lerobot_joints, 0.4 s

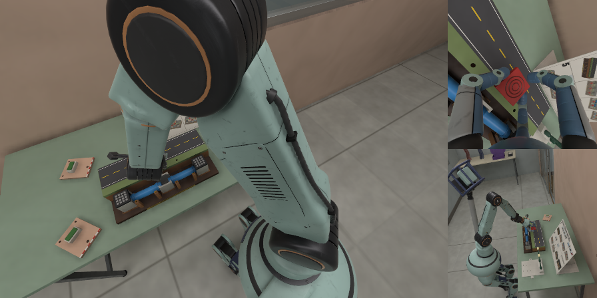R joints -26 18 130 60 -31 29, 473 128 141, 68 -12 -72, 19 -93 33, 42, tips 0 -33 147, 15 9 142, -31 19 146. Torso joints 220. Base. Camera 26 160 704, 40 -37 -84, -68 -73 0
{"j1.pos": -25.5, "j2.pos": 18.5, "j3.pos": 129.9, "j4.pos": 60.3, "j5.pos": -31.2, "j6.pos": 29.4, "grip.pos": 30, "thumb_x.pos": 0.0, "thumb_y.pos": -33.0, "thumb_z.pos": 146.5, "index_x.pos": 15.4, "index_y.pos": 9.0, "index_z.pos": 141.9, "middle_x.pos": -31.0, "middle_y.pos": 18.8, "middle_z.pos": 146.4, "t1.pos": 219.7, "forward.pos": 0.0, "left.pos": 0.0, "turn_left.pos": 0.0}

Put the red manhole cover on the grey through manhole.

{"j1.pos": -25.7, "j2.pos": 18.6, "j3.pos": 129.7, "j4.pos": 60.7, "j5.pos": -31.2, "j6.pos": 29.1, "grip.pos": 19, "thumb_x.pos": 0.0, "thumb_y.pos": -21.0, "thumb_z.pos": 142.8, "index_x.pos": 15.3, "index_y.pos": 8.9, "index_z.pos": 141.8, "middle_x.pos": -19.1, "middle_y.pos": 3.7, "middle_z.pos": 141.4, "t1.pos": 219.7, "forward.pos": -2.0, "left.pos": -7.9, "turn_left.pos": 0.0}
